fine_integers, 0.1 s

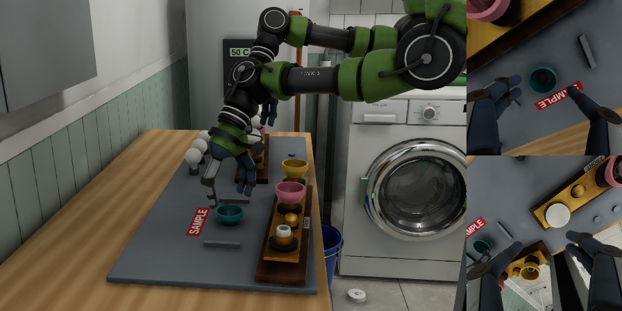R 456 -137 166, -1 1 -100, -45 -89 0, 68, tips 0 -43 145, 12 42 146, -12 42 147. L 498 96 78, 0 0 -100, 60 80 0, 71, tips 0 45 146, 12 -43 147, -12 -43 146. Base. Camera 373 971 470, 12 -94 -33, -99 -13 -1
45584,-13684,16637,-30518,7267,170,6792,0,-4315,14526,1151,4192,14648,-1152,4182,14665,49757,9581,7777,-10022,-29766,-73,7106,0,4473,14579,1151,-4341,14673,-1151,-4346,14638,0,0,0

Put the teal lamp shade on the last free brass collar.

49657,-18637,16660,-30572,7282,107,6794,0,-4258,14529,1152,4229,14650,-1151,4164,14663,49836,9182,7396,-10101,-29747,-80,7158,0,4501,14579,1151,-4303,14661,-1151,-4343,14711,-2,-2,-1
